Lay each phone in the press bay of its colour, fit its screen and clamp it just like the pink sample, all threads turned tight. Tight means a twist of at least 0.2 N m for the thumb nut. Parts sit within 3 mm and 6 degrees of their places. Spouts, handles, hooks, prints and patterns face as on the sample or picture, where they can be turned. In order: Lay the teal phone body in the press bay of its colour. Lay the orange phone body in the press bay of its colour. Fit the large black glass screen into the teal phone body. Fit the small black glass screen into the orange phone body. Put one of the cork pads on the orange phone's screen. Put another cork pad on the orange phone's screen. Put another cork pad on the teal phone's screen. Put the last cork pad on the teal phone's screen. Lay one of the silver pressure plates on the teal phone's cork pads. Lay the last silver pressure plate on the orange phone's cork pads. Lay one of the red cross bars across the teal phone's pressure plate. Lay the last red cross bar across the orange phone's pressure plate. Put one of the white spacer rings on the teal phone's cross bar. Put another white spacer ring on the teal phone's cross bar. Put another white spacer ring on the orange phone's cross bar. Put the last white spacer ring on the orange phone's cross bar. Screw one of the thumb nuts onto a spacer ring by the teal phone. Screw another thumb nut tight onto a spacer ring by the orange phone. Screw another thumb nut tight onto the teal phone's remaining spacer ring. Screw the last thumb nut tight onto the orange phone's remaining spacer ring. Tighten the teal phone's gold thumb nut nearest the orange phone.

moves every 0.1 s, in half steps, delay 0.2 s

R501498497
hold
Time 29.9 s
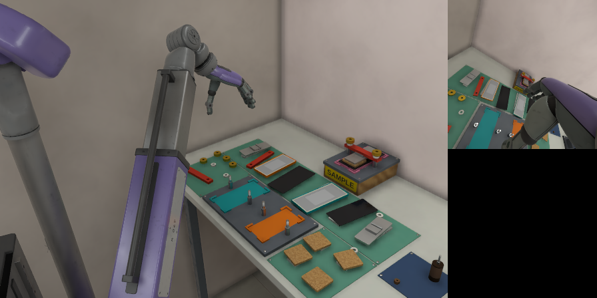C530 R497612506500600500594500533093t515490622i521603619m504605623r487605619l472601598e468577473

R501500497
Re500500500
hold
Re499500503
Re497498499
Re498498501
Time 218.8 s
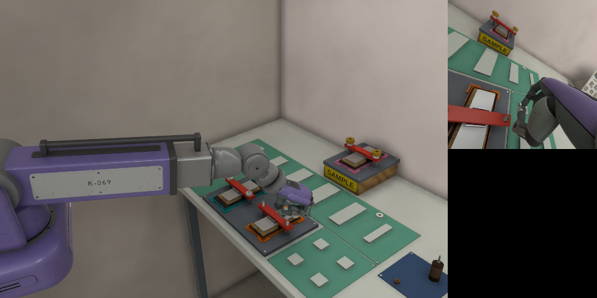C530 R534671455500600500599500516000t518534604i519560605m507533576r492530569l483531562e484618441

R491506504t499501499i500496498m499500500r500500499l501500501
Rm500501502r500500501l501500503
Rm500501503
Ri501496498r499500501
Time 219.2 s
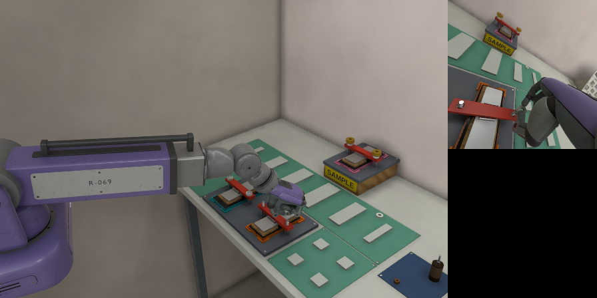C530 R531672457500600500599500516000t518534604i519560605m507533574r492530568l483531560e480618442

hold
hold
hold
R501504497519500507500
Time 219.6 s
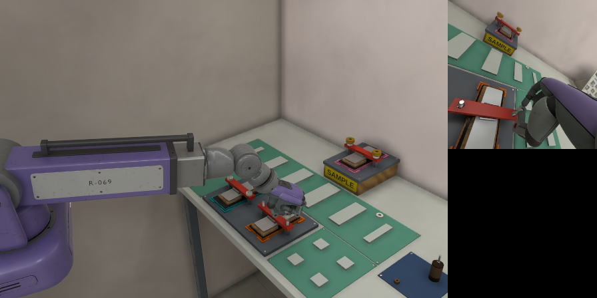C530 R531672457500600500599500516000t517534604i519560605m507533577r492530570l483531562e480618442

R501510497535500510500
R502516496530500506500
R501518497
R499520498
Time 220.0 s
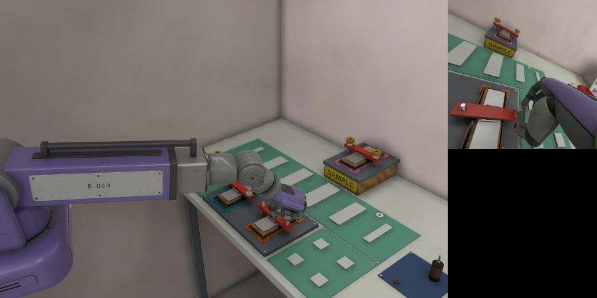C530 R531673457495599515599502516000t517534604i519560605m507534577r492530570l483531562e482619438

R497518499
R499518498
R499516498i500497499m500500501l500500501
R499510498t500500499i500499500r500500499
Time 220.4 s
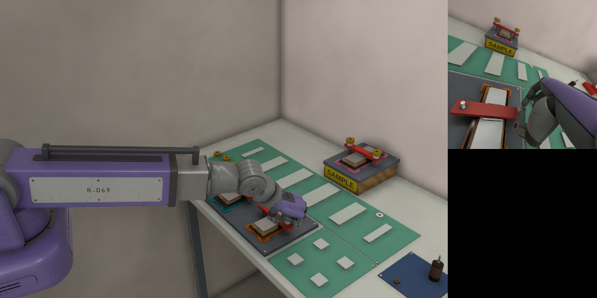C530 R531678457495598518599502516000t517534604i519560605m507534577r492530570l483531562e482623436

Rt500499500i500501500m500500499r501500500l501500500
Rm500500499r501500500l501500500
Rt500499500i500502500r499500500
Rt500498500i500502501r499500500
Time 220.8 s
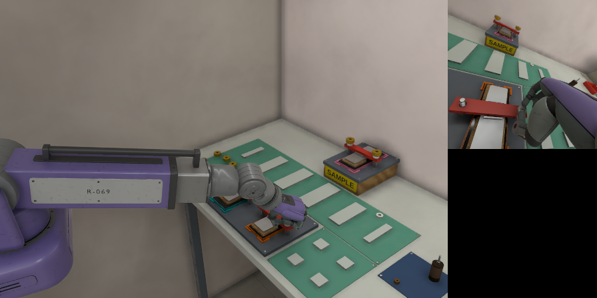C530 R531680457495598518599502516000t517533604i519560605m507533577r492530570l483531562e482625436

R500498500t500496500i499504501
Rt500494500i499507501m500501503r500500502l500500502
Rt500495501i499507500m500502506r500501503l500501506
Rt500498500m499502507r500501503
Rm499502506r500501503l500501506
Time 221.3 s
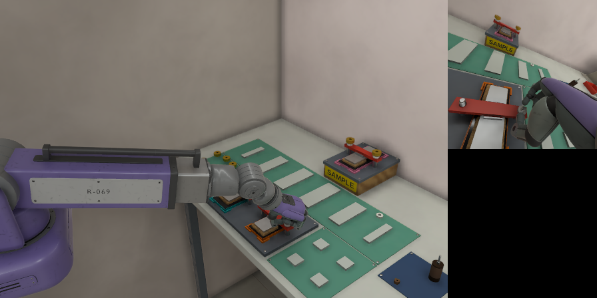C530 R531680457495598518599502516007t517528604i518566606m507534578r492530572l483531563e482625436

Rt500500499m500501504r500501503
hold
Ri500499500r500500501l500501502
R499498498m500500501
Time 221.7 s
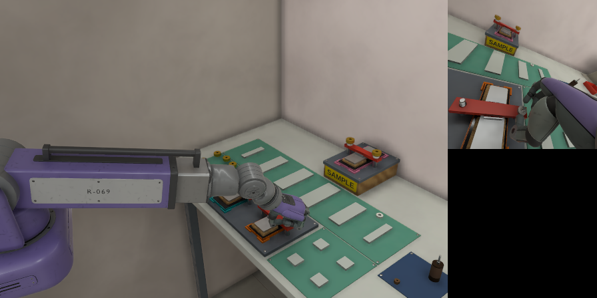C530 R531680457495598518599502516011t518527604i518569605m506536586r492531577l482532569e482625436

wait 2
R499476498
R499452498
R499436498
R500434500
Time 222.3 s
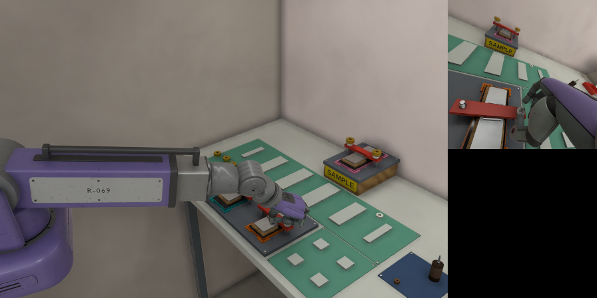C530 R531676457495598518599502516011t518527604i518569605m507536587r492532578l482532570e482624436

R500448500
R499468498
R499484498
hold
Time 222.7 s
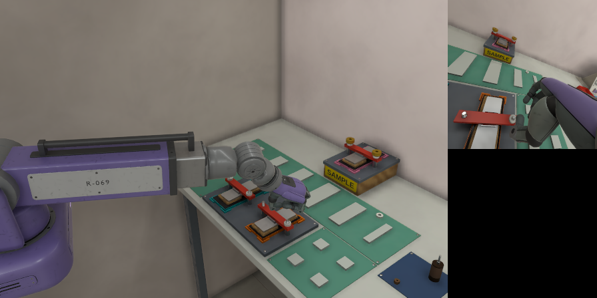C530 R531665457495598518599502516011t518527604i518569605m507536587r492532578l482532570e482614436

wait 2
R499498498
B500499500
B502490500
B505476500
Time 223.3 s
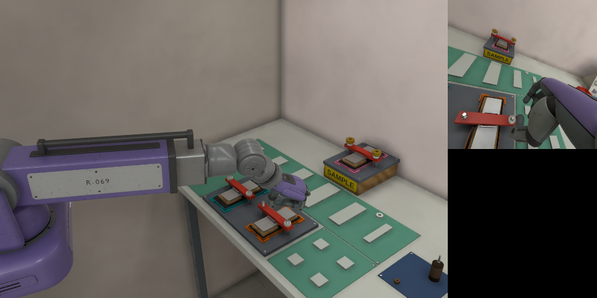C530 R531664457495598518599502516011t518527604i518569605m507536587r492532578l482532570e482612436

B507463500
B507460500
B506466500
B503481500
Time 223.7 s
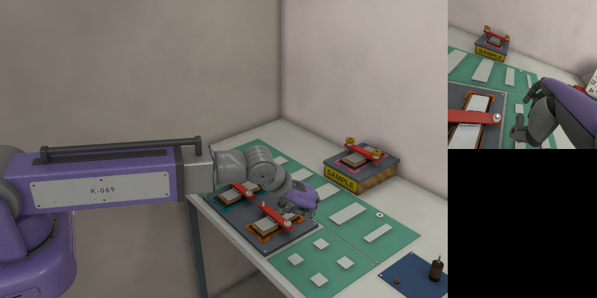C530 R538664444495598518599502516011t518527604i518569605m507536587r492532578l482532570e489612423

hold
hold
hold
hold
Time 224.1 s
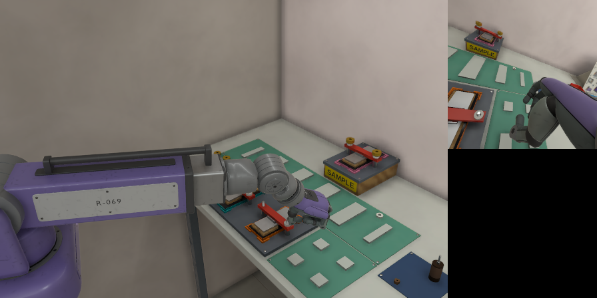C530 R540664441495598518599502516011t518527604i518569605m507536587r492532578l482532570e491612419

R502498499
R511488505497500499500
R527480516494500499500
R557492532494500499500
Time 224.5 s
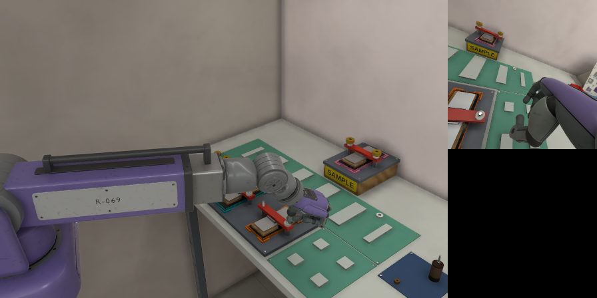C530 R541664441495598517599502516011t518527604i518569605m507536587r492532578l482532570e491612419

R585512545494500499500
R604526556493500497500
R612534560493500497500t500499500i500501500
R613538562495500496500
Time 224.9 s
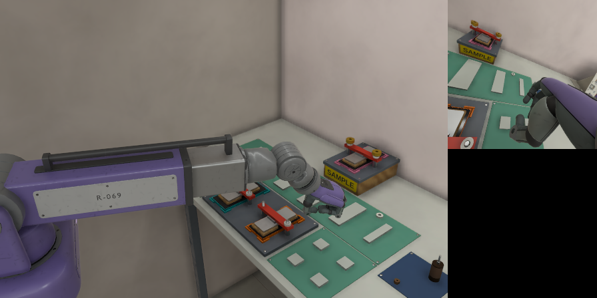C530 R554664448496599513599502516011t518527604i518569605m507536587r492532578l482532570e502611426

R612542560495500496500
R612548560495500496500
R608550558495500496500
R593544549495500496500
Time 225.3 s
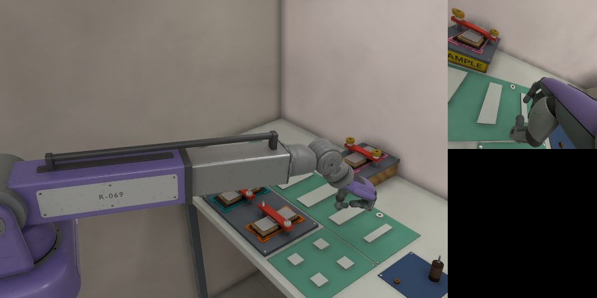C530 R578672461497600508599502516012t518526604i518570605m507536587r492532578l482532570e525618440

R571536539493502497500
R545524525493500497500
R527514516495500496500
R514506507495500496500
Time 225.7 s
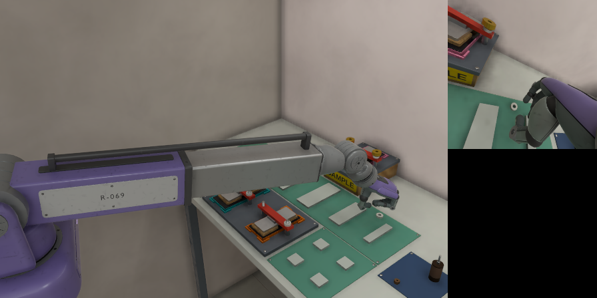C530 R596681471498600504599501516012t518526604i518570605m507536587r492532578l482532570e545627452

R507502503495500496500
R503500501
hold
hold
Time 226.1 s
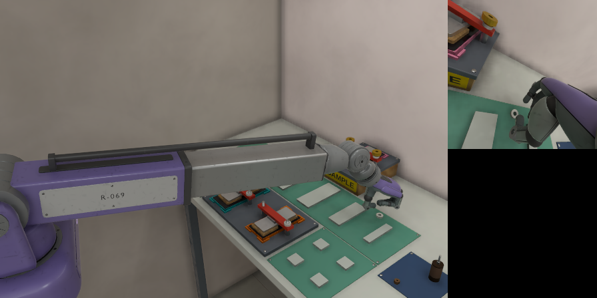C530 R599683473500600500599500516012t518526604i518570605m507536587r492532578l482532570e548629456

hold
R498510497
R498524494498502501500
R499532496
R499530498t500502500i500498500
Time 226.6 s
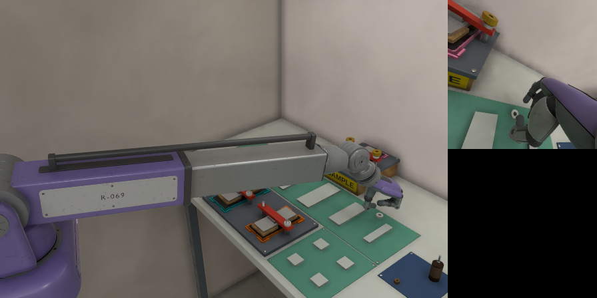C530 R599684473500600500599500516012t518526604i518570605m507536587r492532578l482532570e548630456

R499522498t500505500i500495499
R499516498
Ri500495499
Rt500502500i501495499
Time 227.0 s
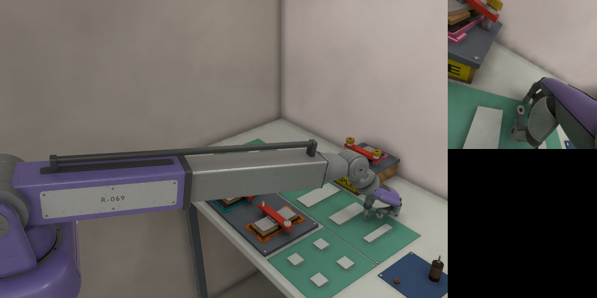C530 R599690472500600499599500515009t518528604i518567605m507536587r492532578l482532570e549635456

Rt500502500
Rt500502500i501496499
Rt500499500i500500501
Rt500501499i500498499m500500499r500499499l501500499
